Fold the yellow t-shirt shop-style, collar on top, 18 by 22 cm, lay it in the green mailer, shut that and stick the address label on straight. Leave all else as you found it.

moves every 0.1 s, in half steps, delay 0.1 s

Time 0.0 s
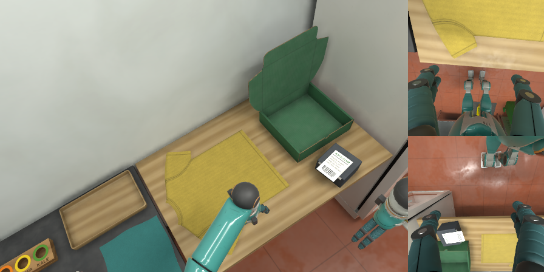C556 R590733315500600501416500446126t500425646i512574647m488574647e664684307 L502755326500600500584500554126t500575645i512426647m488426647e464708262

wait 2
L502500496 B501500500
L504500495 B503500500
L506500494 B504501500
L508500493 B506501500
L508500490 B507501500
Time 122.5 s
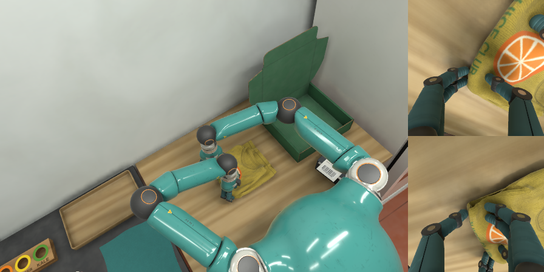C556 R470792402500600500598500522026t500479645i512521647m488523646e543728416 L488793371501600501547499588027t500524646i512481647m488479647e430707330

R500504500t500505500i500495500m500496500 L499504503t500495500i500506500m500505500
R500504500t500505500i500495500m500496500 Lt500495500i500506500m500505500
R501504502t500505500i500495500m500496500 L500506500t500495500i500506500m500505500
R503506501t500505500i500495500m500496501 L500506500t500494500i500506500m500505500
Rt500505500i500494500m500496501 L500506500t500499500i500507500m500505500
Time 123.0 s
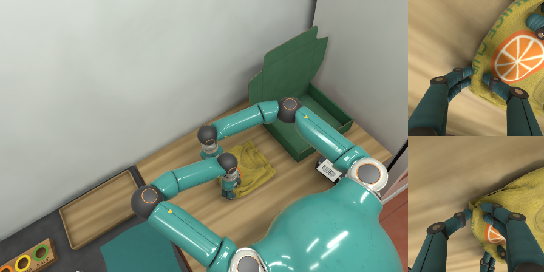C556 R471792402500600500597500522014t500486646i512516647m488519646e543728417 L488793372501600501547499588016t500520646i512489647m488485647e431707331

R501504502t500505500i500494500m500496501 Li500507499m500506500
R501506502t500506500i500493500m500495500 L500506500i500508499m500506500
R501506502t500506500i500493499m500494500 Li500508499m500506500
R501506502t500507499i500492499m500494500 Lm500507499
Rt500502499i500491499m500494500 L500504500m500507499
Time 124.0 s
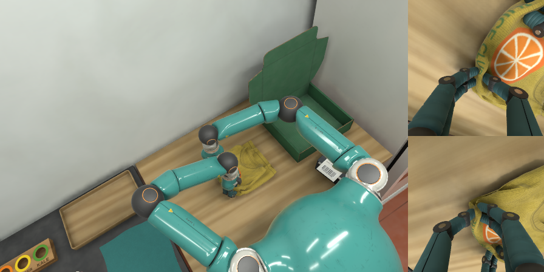C556 R471792402500600500598500522001t500492646i512510648m488512646e544728417 L488793372500600500547499588003t500518645i512498647m488497646e431707331

Lt500472486
L500504500t500473486i500524486
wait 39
R500500500 L500500500500500500500
R500496500 L500494500
R501490502 L500490500501500502500
R501484502 L500484500
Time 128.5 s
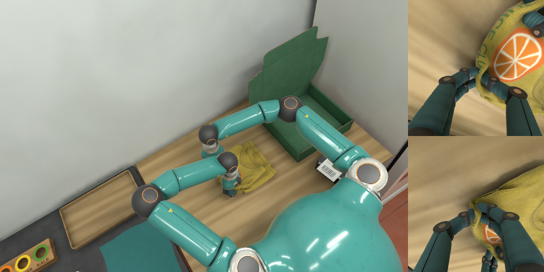C556 R472791402500600500598500522001t500492646i512510647m488511646e544728418 L488792372500600501547499588001t500516644i512498647m488498646e431707331

R501480502501500502500 L503480501501500502500
R501480502 L503478501
R501478502 L503478501501500502500
R504476502 L501478502503500501500
R504476502502500499500 L503476501503500501500
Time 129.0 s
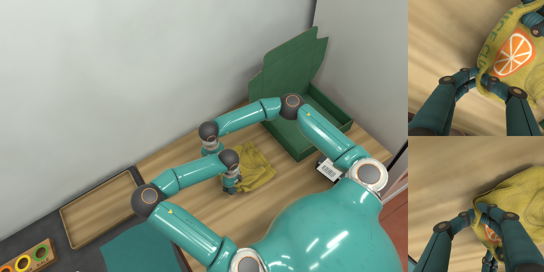C556 R472786403499600500598501522001t500492646i512510647m488511646e545724418 L489786373499600502547499588001t500516644i512498647m488498646e432704330

R504476502504500500500 L504474502503500501500
R503474501504500500500 L504474502504500500500
R505474504505500497500 L505474504507500496500
R507472503505500497500 L507472503509500495500
R508470505507498496500 L508470505509500495500
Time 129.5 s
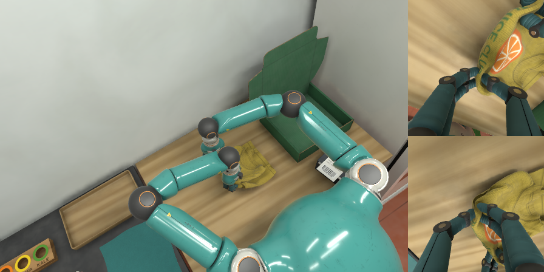C556 R473778403501600505597498522001t500492646i512510647m488511646e546720417 L490779374501600508547493588001t500516644i512499647m488498646e431701326

R510470505507498496500 L510468505509500495500
R511470507507500496500 L511468507509500495500e502482485
R511468507507500496500 L511468507509500495500
R512468509507500496500 L513468506509500495500
R512468509507500496500 L514468508509498495500
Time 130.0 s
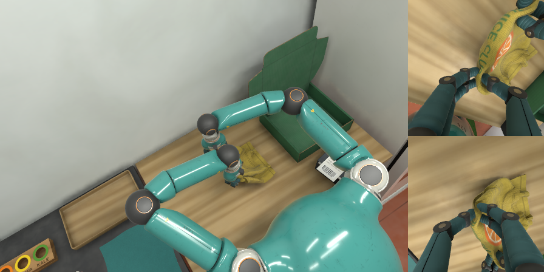C556 R476770405504599511597493523001t500492646i512510647m488511646e546714416 L493770375505599515546484587001t500516644i512499647m488498645e431697322

R516468511507500496500 L516468511509498495500
R519468512507500496500 L517468513510500494500
R522470513507500496500 L522468513510500494500
R523468514509498495500 L524468513510498494500
R525466518509498495500 L526468517513498494500
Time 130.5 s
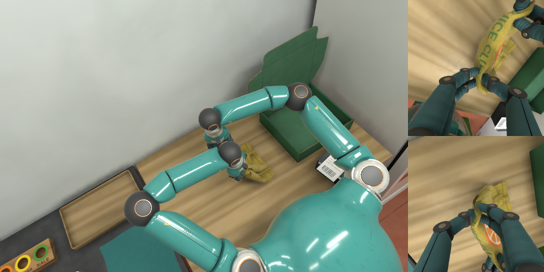C556 R482761409508598518597488523001t500493646i512510647m488511646e549709416 L499762379510596524544474586001t500516644i512499647m488498645e432694321

R528468518509500495500 L528466518513498494500
R526472517507500496500e521470499 L526470517510498494500
R524476516507500496500e522460494 L523474514509500495500
R518482510e513472494 L516482511505500497500m500519489
R510488505e509488499 L510490505503500498500
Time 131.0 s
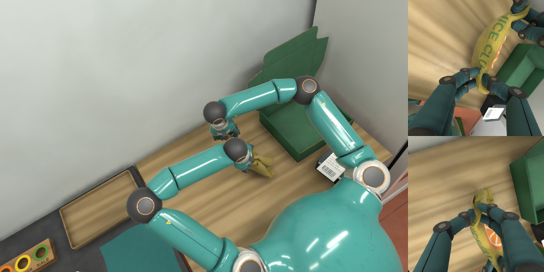C556 R488754413511596524596483522001t500493646i512510647m488511646e554701415 L505754383514593533542464584001t500516644i512499647m488498645e435692322

R505496504502500499500 L505496504
L501498502
hold
hold
hold
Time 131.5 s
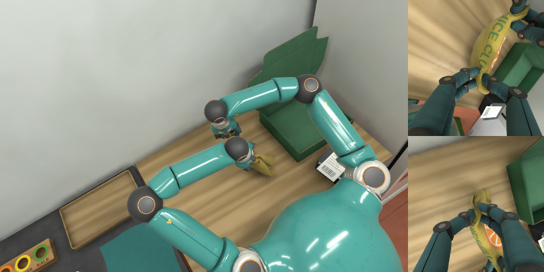C556 R489753413512596524596483522001t500493646i512510647m488511646e555700415 L506754384514593534542464583001t500516644i512499647m488498645e435691323

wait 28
R504498502 L504498502
R510496505502500499500 L510496505503498498500
R520494514502500496500 L522494513505498497500
R529492520504500495500 L529492517506500494500
R534488521506498494500e528480504 L535488523508500493500e519490516
R538484524506498494500e531468497 L536484525509498492500
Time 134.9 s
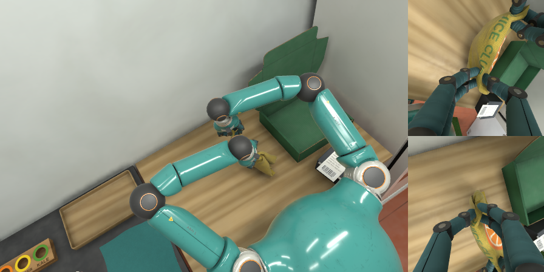C556 R494752417514595527596480522001t500493646i512510647m488511646e559698417 L511752387517591537540459582001t500516644i512499647m488498645e438690326

R536480520506500494500e528472497 L534480521509498492500
R531478521508500493500 L533478520511498491500
R528476518508500493500 L528476518511498491500
R524474516506500494500 L524474516509498492500
R520472514504500495500 L520472514506500494500
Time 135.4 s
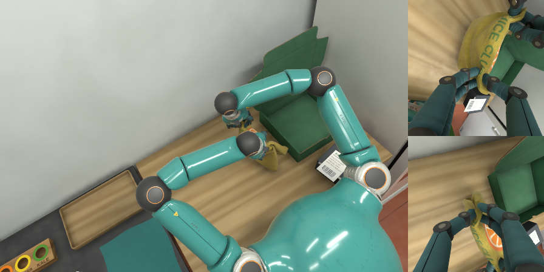C556 R503746422519593532594473521001t500493646i512510647m488511646e565693416 L520746393523586545535449579001t500517644i512499647m488498645e442688329

R516466511504500495500 L518468510504500495500
R515460510 L515460510504500495500
R512458509502500496500 L511456507504500495500
R511456507 L511456507502500496500
R509456506502500496500 L511456507502500496500
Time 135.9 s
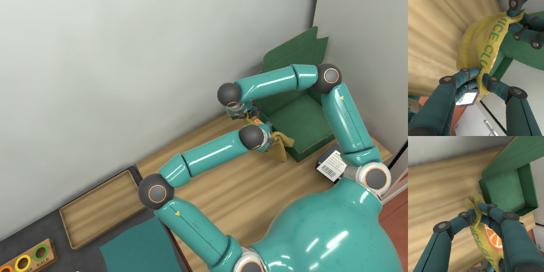C556 R507736425523591535593469520001t500493646i512510647m488511646e568689415 L524736395526583548532445577001t500517644i512499647m488498645e444686329

R511460507e508474483 L511460507502500496500
R512464509503500498500e511468479 L512462509502500496500
R515468510503500498500e512476486 L514468508502500496500e506504513
R515474510502500496500e509486492 L515474510504500495500e505508516
R514478512502500496500 L514478512
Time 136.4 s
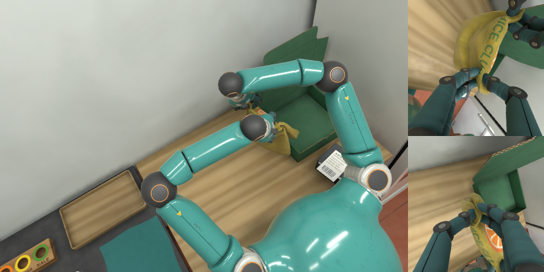C556 R511725427524590536592467520001t500493646i512510647m488511646e570683411 L528726397529582550531443576001t500517644i512499647m488498645e446685331

R514478512502500496500 L514478512502500496500
R518478510 L515478510504500495500
R517480508502500496500 L517480508504500495500
R515484510 L515484510502500496500
R512490509 L513488511502500496500
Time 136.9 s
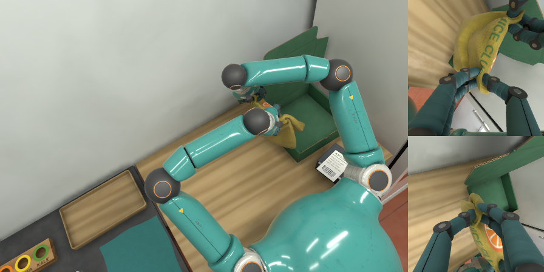C556 R515720430527588538591464519001t500493646i512510647m488511646e573682410 L532721400532579552528439574001t500517644i512499647m488498645e449684333

R510494508502500499500 L510494508
R505496504 L507496503
R501498502
hold
R500500500
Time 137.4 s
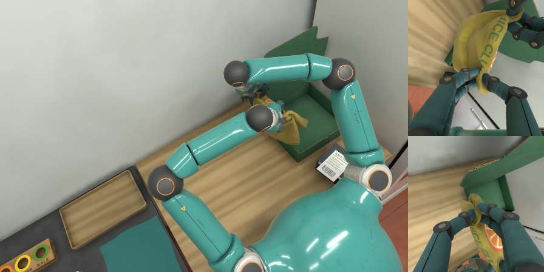C556 R517719431528588538591463519001t500493646i512510647m488511646e574682411 L534719402533578553528438574001t500517644i512499647m488499645e450684333

hold
hold
hold
hold
hold
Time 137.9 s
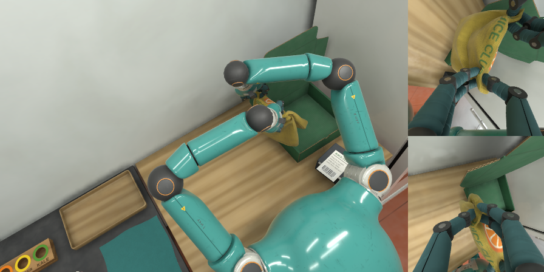C556 R517719431528588538591463519001t500493646i512510647m488511646e574682411 L534719402533578553528438574001t500517644i512499647m488499645e450684333

hold
hold
hold
hold
hold
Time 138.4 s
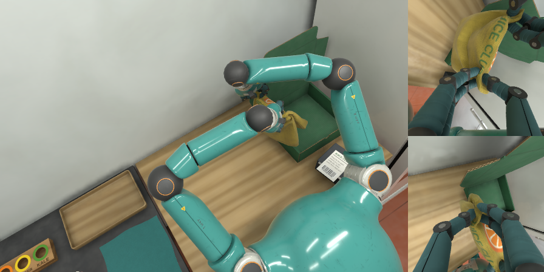C556 R517719431528588538591463519001t500493646i512510647m488511646e574682411 L534719402533578553528439574001t500517644i512499647m488499645e450684333

hold
hold
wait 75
R504498502 L505498504
R510496508 L510496508
R520494514e519492500 L520494514501500497500
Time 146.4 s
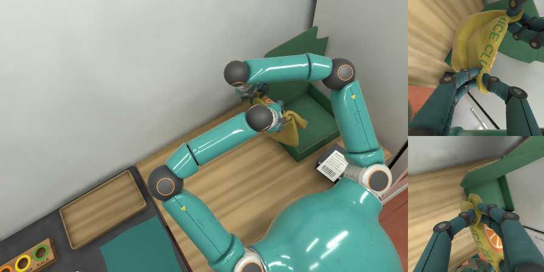C556 R517718432528588538591463519001t500493646i512510647m488511646e575682411 L534719402533578553528438574001t500517644i512499647m488499645e451684334

R528492518e526492501 L528492518
R532490522e530496503 L532490522
R537490527e534500505 L536492525502500499500
R537490527e534498505 L537490527
R537492527502500499500 L537492527502500496500
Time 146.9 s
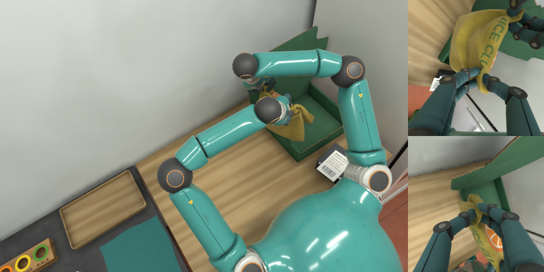C556 R526716438528588538591463519001t500493646i512510647m488511646e583680412 L543717408534577553527438573001t500517644i512499647m488499645e459683340

R536494525 L534494526
R533496524 L532496525
R532496522 L533496524502500499500
R532498522 L532498522
R531500524 L531500521502500496500
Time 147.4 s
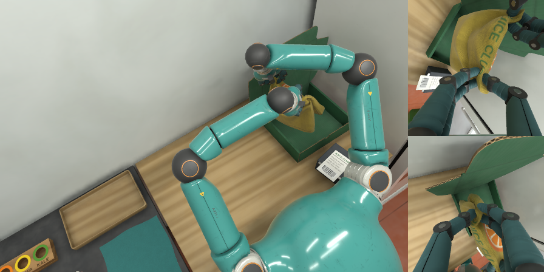C556 R535715444528588539591463519001t500493646i512510647m488511646e591682414 L552716415536576554526437573001t500517644i512499647m488499645e468683346

R530502522 L530502522
R530504522 L530504522
R530504522 L530504522502500499500
R529504520498500501500 L529504520503500498500
R526506519e526504501 L528504518
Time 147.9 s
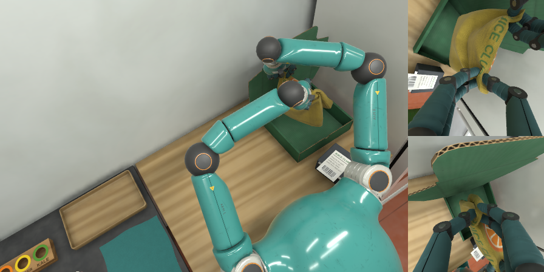C556 R544716450528588539591463519001t500493646i512510647m488511646e599684415 L560717421537575555525435572001t500517644i512499647m488499645e476684350

R526506519 L525506518501500497500
R525506518501500502500 L525508518501500497500
R522508517 L525508518
R522508517 L525508518
R524510516498500501500 L522510517
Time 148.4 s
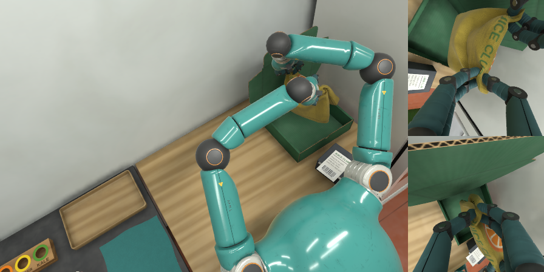C556 R550718455527588538591464519001t500493646i512510647m488511646e605686416 L567718425538574555524435572001t500517644i512499647m488499645e483687353

R524512516 L521510515
R521512515 L521512515
R518514515 L520514514
R518516515 L518516515
R518516515 L520518514
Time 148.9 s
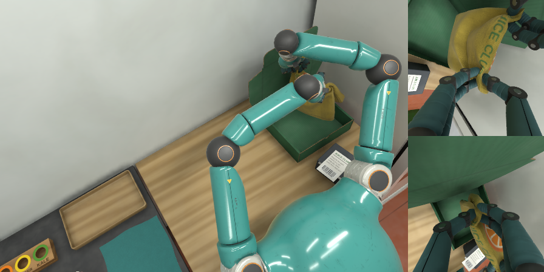C556 R556721459527589538591464519001t500493646i512510647m488511646e610689417 L573722429538574555524434572001t500517644i512499647m488499645e489689356

R516516511499500503500 L516516511
R514514508 L514514508
R510510505 L509508506
R505506504 L505506504
hold
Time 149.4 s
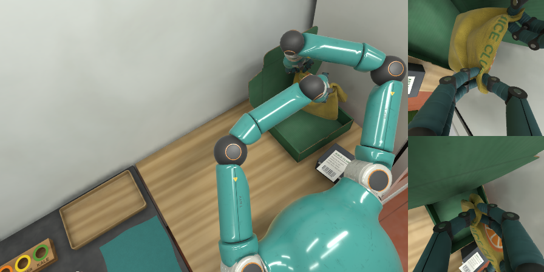C556 R560725462525589537592466519001t500493646i512510647m488511646e614692417 L577725432538574555524434572001t500517644i512499647m488499645e493691358

hold
hold
hold
hold
hold
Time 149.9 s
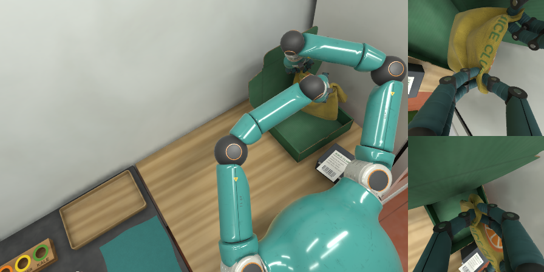C556 R560725462526589537592466519001t500493646i512510647m488511646e614692417 L577726432538574555524434572001t500517644i512499647m488499645e493691358

hold
hold
hold
hold
hold
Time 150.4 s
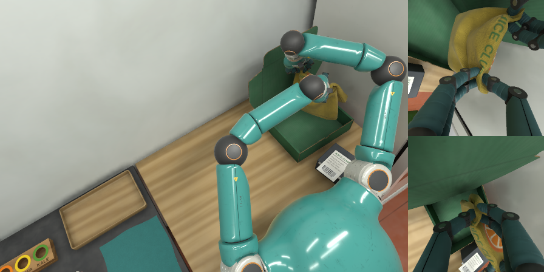C556 R560725462525589537592466519001t500493646i512510647m488511646e614692417 L577726432538574555524434572001t500517644i512499647m488499645e493691358

hold
R501504502 L503504501
R504508502501500497500 L504508502
R509514506502500496500 L506514506502500499500
R511520510502500496500 L510520508
R514524512504500495500 L513524511502500496500
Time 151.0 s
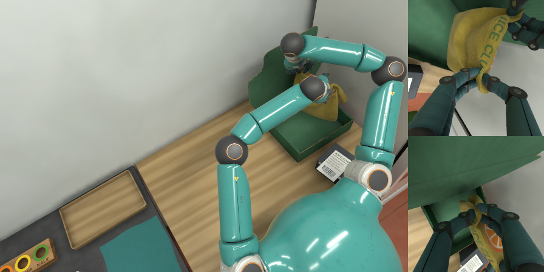C556 R561727463527588538591463519001t500493646i512510647m488511646e614693418 L578728433538574556523434571001t500517644i512499647m488499645e494693358

R517526513503500493500 L516526511
R518526515503500493500 L516526511503500498500
R520524514503500493500e512504497 L516524511503500498500
R523522514504500495500 L516522511501500497500e516508504
R523520514504500495500 L519520512501500497500
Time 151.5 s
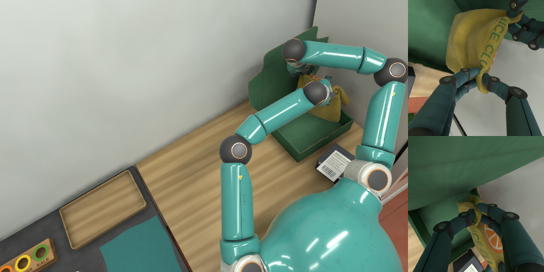C556 R567734467532585541589458518001t500493646i512510647m488511646e618695418 L582735436540572557522432570001t500517644i512499647m488499645e497696360

R524520516504500495500 L522518513502500496500
R524518516 L520520514
R521514515502500496500 L517514513503500498500
R520512514 L518512510503500498500
R515508510 L512508509
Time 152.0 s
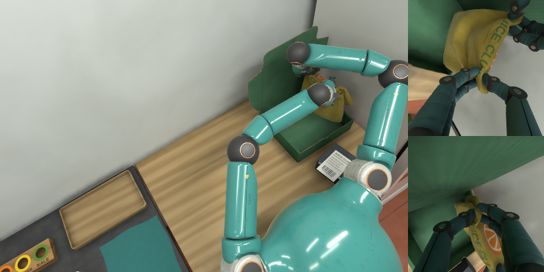C556 R573739471535583543587454517000t500493646i512510647m488511646e621698418 L588740440542570558520430569001t500517644i512499647m488499645e502700362

R509504506502500499500 L508504505
R504502502
hold
hold
hold
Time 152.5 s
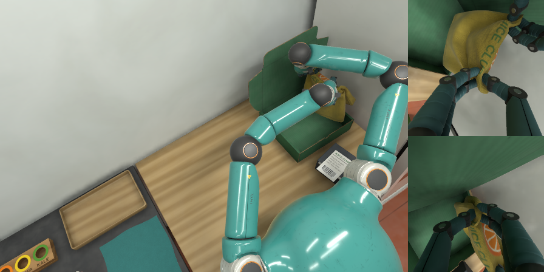C556 R575739472536583544587454516000t500493646i512510647m488511646e622699418 L589740440542569558520430569001t500517644i512499647m488499645e503700362

hold
hold
hold
hold
hold
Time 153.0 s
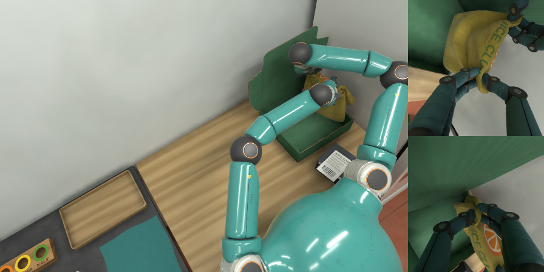C556 R575739472536583544587454516000t500493646i512510647m488511646e622698418 L589740440542569559520430569001t500517644i512499647m488499645e503700362

hold
hold
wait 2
L501502502
R500502500
R498506501 L500506500498500501500
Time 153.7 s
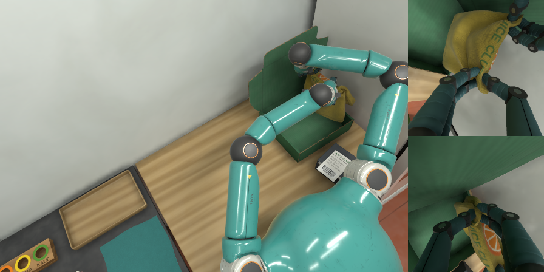C556 R574739472536583544587454516000t500493646i512510647m488511646e622699418 L589740441542569559520430569001t500517644i512499647m488499645e503701362

R497510499 L499508498
R497512499 L498512497498500501500
R496514498 L496514498498500501500
R496514498 L496514498499500503500
R495514496 L495514496498500504500
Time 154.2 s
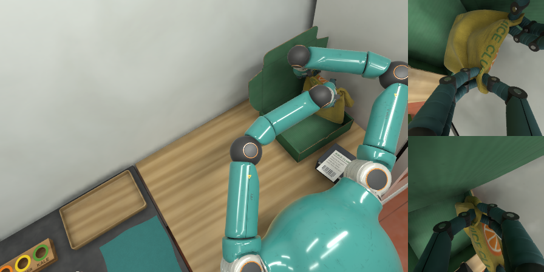C556 R574743471536583544587454516000t500493646i512510647m488511646e622699419 L588744440541571557521431570001t500517644i512499647m488499645e503701362

R495514496 L493514497
R492516495 L493516497497500502500
R492516495499498503500 L493516497498500504500
R492516495498500504500 L494516494498500504500
R491516494498500504500 L493516492498500504500
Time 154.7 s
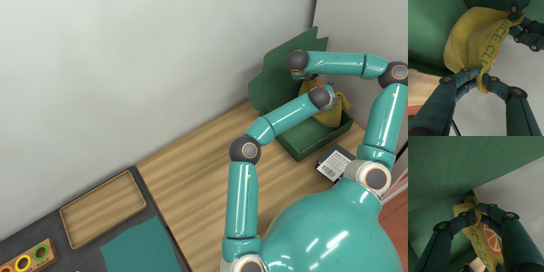C556 R572747470534583543588455517000t500493646i512510647m488511646e622700419 L586748439539574556523434571001t500517644i512499647m488499645e502702363

R489518493498500504500 L490516495496500505500
R488518491496500505500 L487516494497500507500
R487518489496500505500 L488518491497500507500
R485518490498500504500 L488518491496500505500
R485518490498500504500 L486518492496500505500
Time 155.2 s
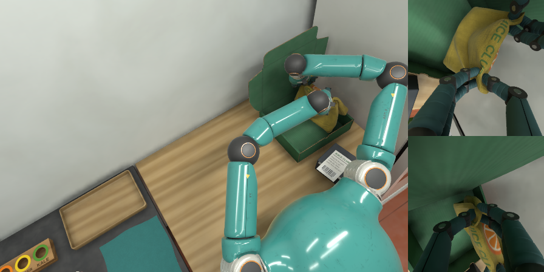C556 R568752468531586541589459518001t500493646i512510647m488511646e621701420 L583753437535577553527438573001t500517644i512499647m488499645e501703363

R484520489497500507500 L485520490497500507500
R484520489497500507500 L487520489495500508500
R484522489495500508500 L487520489494500509500
R484522489494500509500 L484522489493500511500
R483522487495500510500 L483524487491500512500
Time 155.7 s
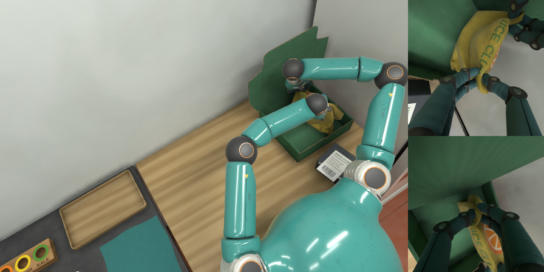C556 R564758465526589538592465520001t500493646i512510647m488511646e620702421 L579758434529582549531443576001t500517644i512499647m488499645e500703363

R480522486495500510500e500498500 L483524487491500512500
R480522486495500510500 L481524488493500511500
R480522486496498509500 L481522488493500511500
R483524487495498508500 L481522488492500510500
R484520489495500508500 L484518489494500509500
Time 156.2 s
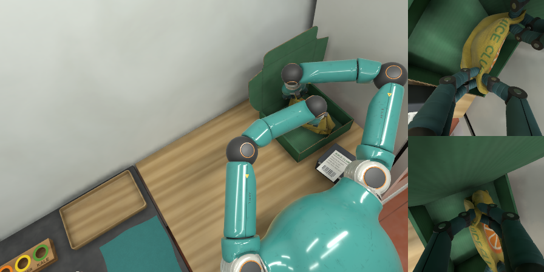C556 R558764461517592534594474522001t500493646i512510647m488511646e620703422 L574765430520588543537453580000t500517644i512499647m488499645e500704364

R488512491497500507500 L488514491497498507500
R491508494 L492508495498500504500
R496504498
hold
hold
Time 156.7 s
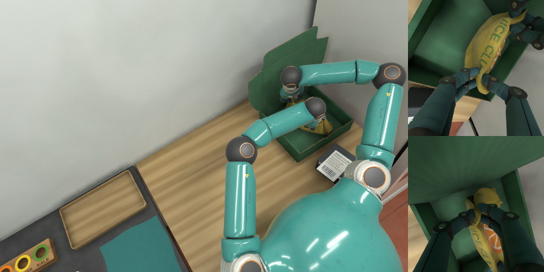C556 R556766460515593533595477522000t500493646i512510647m488511646e619704422 L572767429517590541539456581000t500516644i512499647m488499645e500704364

L500500500
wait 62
R499502498 L499502498499500503500
R496506498499500503500 L496506498
R491512494498500504500 L492510495496500505500
R488514491497500507500 L488514491495498508500
R486518488495500508500 L488518488495500510500
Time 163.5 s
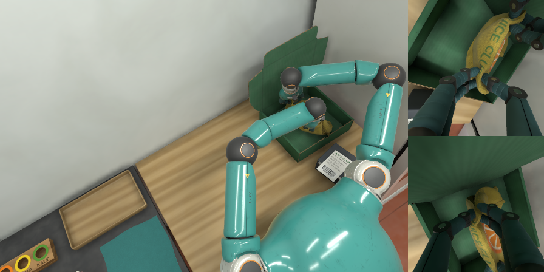C556 R554768459512594532595480522000t500493646i512510647m488511646e619704422 L570769428513591539540459582000t500516644i512499647m488499645e500704364

R486520488496500509500 L488522488493500511500
R486522488496500509500 L487522489491500512500
R486522488496500509500 L487522489491500512500
R486522488496500509500 L488522488493500511500
R487522489496500509500 L489522490493500511500
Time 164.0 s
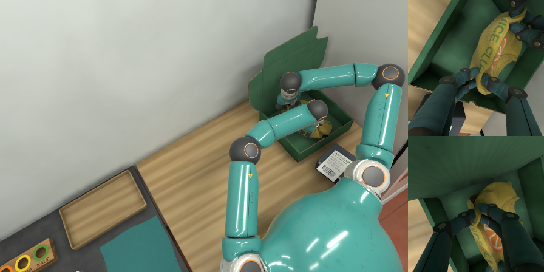C556 R550774455504596528597489523000t500493646i512509647m488511646e619706423 L566775425503594533544469584000t500516644i512499647m488499645e503706364

R489520490496500509500 L490522492491500512500
R490522492495500508500 L490522492491500512500
R490522492495500508500 L490520492495500510500
R490522492495500508500 L491522494496500509500
R490520492497500507500 L491522494496500509500
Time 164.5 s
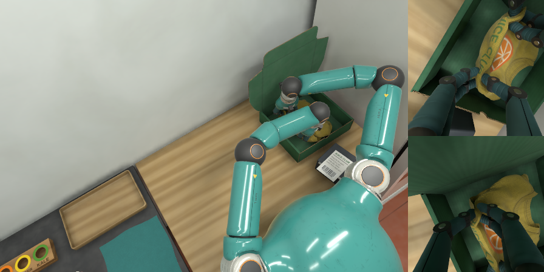C556 R547780453497597525597497523000t500493646i512509647m488511646e620709424 L563781423493596527547479586000t500516644i512499647m488499645e507709365

R490520492497500507500 L493522492494500509500
R491520494497500507500e500500500 L491520494494500509500
R491520494497500507500 L492520495495500508500
R491520494498500508500 L494520494495500508500
R494520494497500507500 L494520494495500508500
